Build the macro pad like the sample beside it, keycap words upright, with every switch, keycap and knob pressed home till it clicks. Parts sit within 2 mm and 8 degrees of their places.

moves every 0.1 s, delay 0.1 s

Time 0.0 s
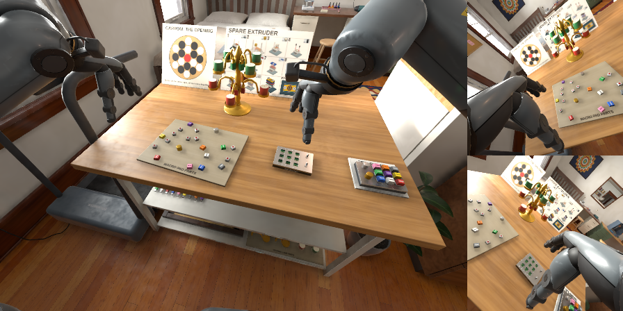C546 R538565341501600500506500600096t517487622i529606624m506607625r482607621e610551280 L431559352500600501494501400096t517513622i529394623m506393625r482393621e376554266

hold
Lm500502500
Lm500519499r501511502
Lm500544486r504542495
Li500501500m500554464r505562468
Lm500540458r503550450
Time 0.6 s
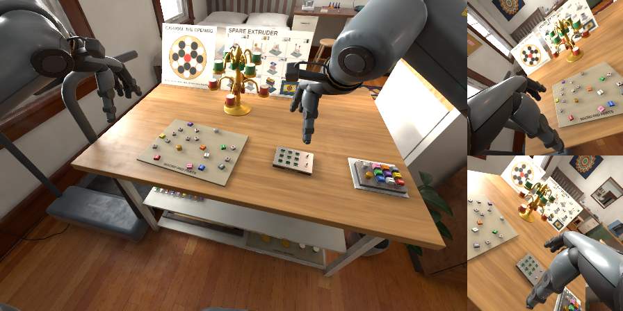C546 R538565341501600500506500600096t517487622i529606624m506607625r482607621e610551280 L431559352500600501494501400085t517513622i529394624m506429616r485425620e376554266

Lm500517471r501522458
hold
Lm500501494r500501493
Lm500500495r500499495
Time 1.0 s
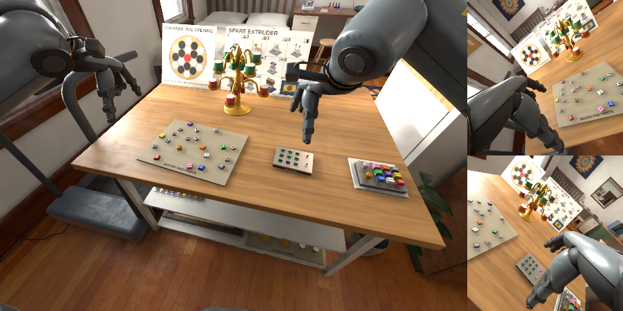C546 R538565341501600500506500600096t517487622i529606624m506607625r482607621e610551280 L431559352500600501494501400071t517513622i529395624m506456579r487461571e376554266

R500498500 L500498500
R500492500e500492500 L500492500e500492500
R500484500e500484500 L500484500e500484500
R500477499e500479500 L500477499e500479501
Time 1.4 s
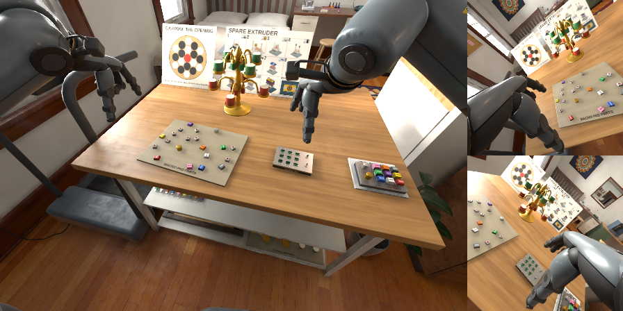C546 R538564341501600500506500600096t517487622i529606624m506607625r482607621e610550280 L431559352500600501494501400071t517513622i529395624m506456575r487460567e376553266

R500477499e499480501 L500477499e501480502
R500478500e500480500 L500478500e500480501
R500479501e500479500 L500479501e500479500
R500479500e500479500 L500479500e500478500
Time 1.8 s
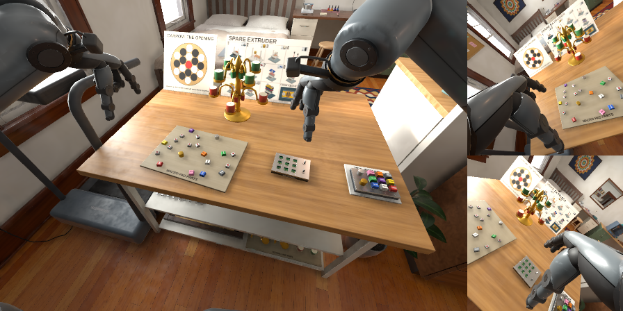C546 R538563341501600500506500600096t517487622i529606624m506607625r482607621e610549281 L431558352500600501494501400071t517513622i529395624m506456575r487460567e376552267

R500480499e500480500 L500480499e500479499
R500480499e500479499 L500479499e500479500
R500480500e501478499 L500480500e500479500
R500485500e501482499 L500485500e500482499
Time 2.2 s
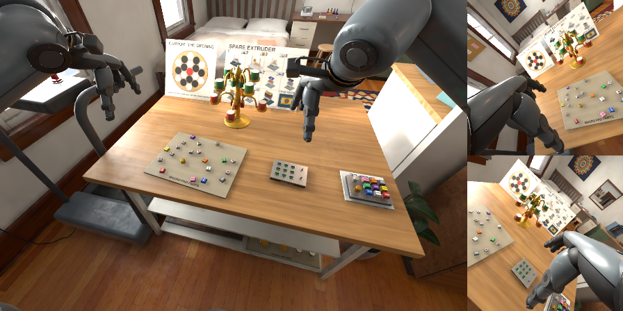C546 R538564341501600500506500600096t517487622i529606624m506607625r482607621e610550280 L431558352500600501494501400071t517513622i529395624m506456575r487460567e376553267

R500492500e501490499 L500492500e500489499
Le499496498
hold
hold
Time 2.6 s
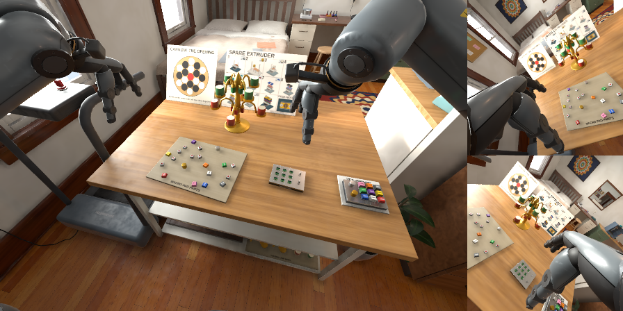C546 R538565341501600500506500600096t517487622i529606624m506607625r482607621e610551280 L431559352500600501493501400071t517513622i529395624m506456575r487460567e376554266

hold
hold
B500500495
B500500484
B500500468
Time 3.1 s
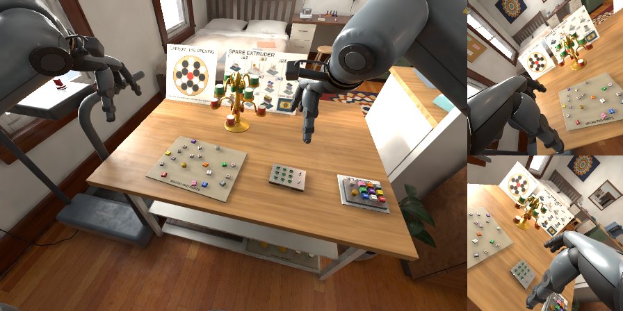C546 R538564341501600500506500600096t517487622i529606623m506607625r482607621e611551279 L431559352500600501494501400071t517513622i529395624m506456575r487460567e377553267

R503500500 L503499501 B500500453
B500500442
L503499500 B500500435
B500500430
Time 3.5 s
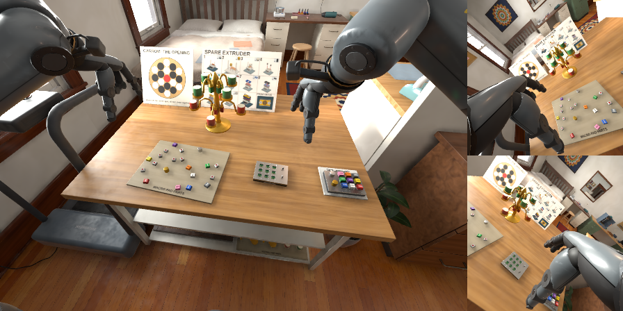C546 R538564341501600500507500600096t517487622i529606623m506607625r482607621e612551277 L431559352500600501494501400071t517513622i529395624m506456575r487460567e377553270

R500499499 B500500427
B500500428
B500500432
B500500440
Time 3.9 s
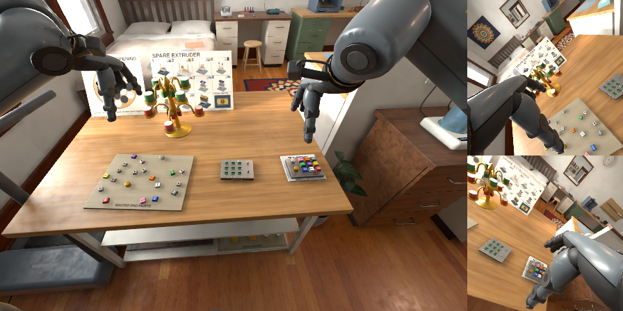C546 R539564340501600500506500600096t517487622i529606623m506607625r482607621e612551277 L432559352500600501494501400071t517513622i529395624m506456575r487460567e377553270

B500500450
B500500463
R498500500 L498500499 B500500477
R497500500 B500500491
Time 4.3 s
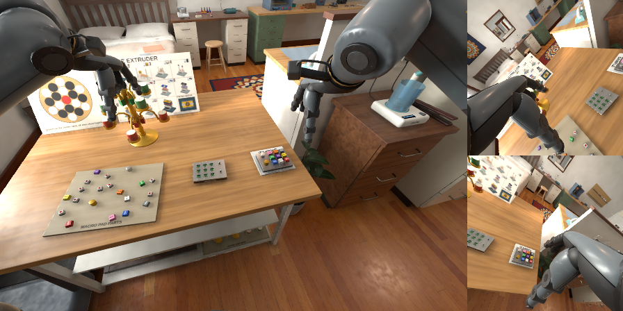C546 R539564340500600500506500600096t517487622i529606624m506607625r482607621e611551279 L431559352500600501494501400071t517513622i529395624m506456575r487460567e376553267

L497500499
L498500500
hold
hold
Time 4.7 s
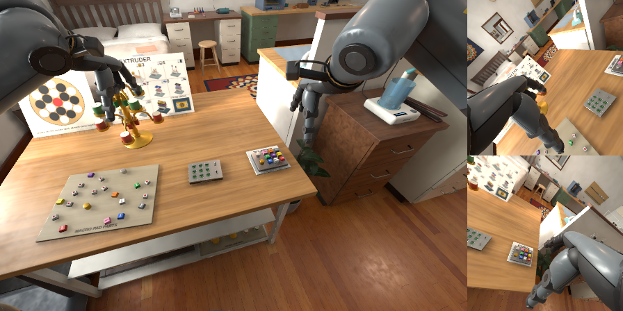C546 R538564341501600500506500600096t517487622i529606624m506607625r482607621e611551280 L431559352500600501494501400071t517513622i529395624m506456575r487460567e376553266

hold
L499508500t500495502i499510502
R500500499 L497518500t500489502i498516502
R501500499 L494530500500501500500i499515501
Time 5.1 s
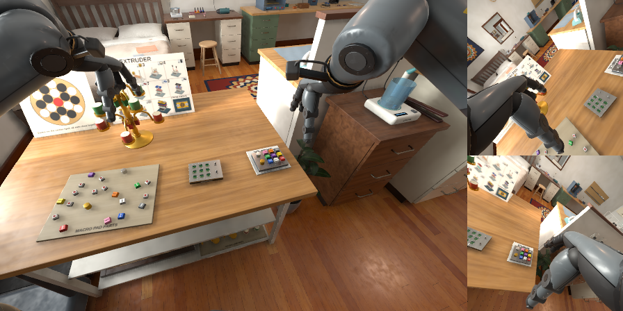C546 R538564341501600500506500600096t517487622i529606623m506607625r482607621e610551280 L431561352500600501494501400065t517510623i528401625m506456575r487460567e375555265

R502500499 L490538501501502500500t500490500i499510499
R502500498 L487544501t500490500i499510500
R502499498 L485549502501502499500t500490500i499512500
R503499498 L484550502501502499500t500489500i499512500
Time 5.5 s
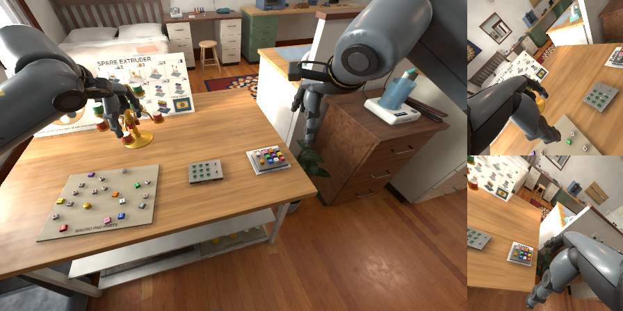C546 R539564340501600500506500600096t517487622i529606624m506607625r482607621e611551279 L426578353501600502491502400043t517496624i527418625m506456575r487460567e374563256

R503500498 L484550502501502500500t500490500i499512500
R503500498 L485550501501503500500t500491500i499512500
R504500498 L486551501501503500500t500492500i500506500
R504500497 L487551501501502500500t500491500i500504500
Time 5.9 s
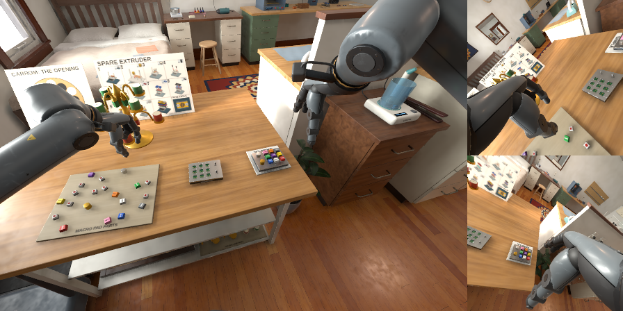C546 R540564339501600500506500600096t517487622i529606624m506607625r482607621e612551278 L420601354502600503487503401023t517484624i525433625m506456575r487460567e374572248

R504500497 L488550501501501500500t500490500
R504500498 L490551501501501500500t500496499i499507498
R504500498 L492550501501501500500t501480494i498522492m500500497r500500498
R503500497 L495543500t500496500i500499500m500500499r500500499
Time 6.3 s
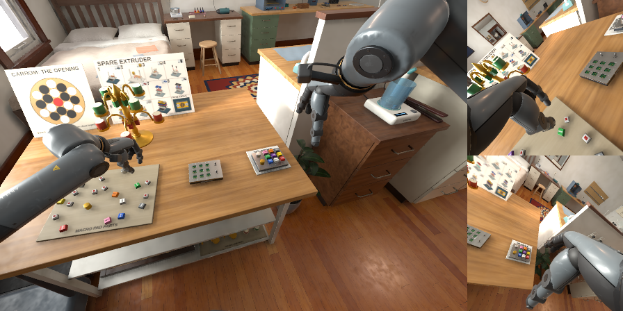C546 R542564338501600500507500600096t517487622i529606623m506607625r482607621e614551276 L415623355502600504485504401010t517474623i525440624m506456575r487460567e377581244

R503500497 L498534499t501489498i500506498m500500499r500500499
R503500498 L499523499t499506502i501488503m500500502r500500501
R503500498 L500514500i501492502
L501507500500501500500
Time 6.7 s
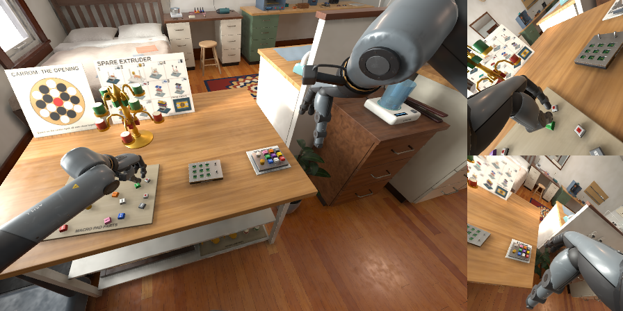C546 R543564337501600500506500600096t517487622i529606623m506607625r482607621e615551274 L414637355502600504485505401002t517467622i525441623m506456574r487460566e379586243

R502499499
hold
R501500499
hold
